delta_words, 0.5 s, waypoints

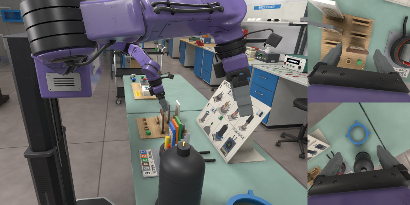R 223 188 477, 33 94 -8, -22 0 -97, 94. L 62 426 1016, 33 94 5, 16 0 -99, 86. Base. Camera 583, 1 38 93, 100 -2 0

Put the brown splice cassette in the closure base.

R near 1 L right 1 down 40 tipaway 0 B500500500
